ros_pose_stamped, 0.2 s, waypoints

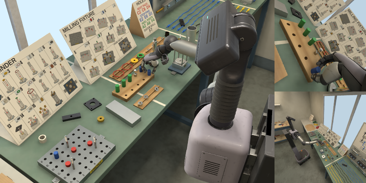R 434 -557 884, 1 0 -100, 100 0 1, 26, tips 13 20 104, 20 59 105, 5 58 105, -8 34 56. Base. Camera 54 645 1819, 26 -72 -65, -94 -34 -1
pose: {position: {x: 0.4342, y: -0.5570, z: 0.8838}, orientation: {x: 0.709, y: 0.706, z: 0.003, w: 0.002}}
gripper: {position: 0.0256}
thumb: {thumb_x: 0.0126, thumb_y: 0.0204, thumb_z: 0.1044}
index: {index_x: 0.0196, index_y: 0.0589, index_z: 0.1053}
middle: {middle_x: 0.0055, middle_y: 0.0585, middle_z: 0.1054}
ring: {ring_x: -0.0083, ring_y: 0.0337, ring_z: 0.0555}
base: {forward: 0.0000, left: 0.0000, turn_left: 0.000}

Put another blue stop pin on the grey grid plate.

pose: {position: {x: 0.4342, y: -0.5570, z: 0.8839}, orientation: {x: 0.708, y: 0.706, z: 0.003, w: 0.002}}
gripper: {position: 0.0158}
thumb: {thumb_x: 0.0126, thumb_y: 0.0249, thumb_z: 0.1044}
index: {index_x: 0.0196, index_y: 0.0544, index_z: 0.1053}
middle: {middle_x: 0.0055, middle_y: 0.0535, middle_z: 0.1054}
ring: {ring_x: -0.0083, ring_y: 0.0336, ring_z: 0.0556}
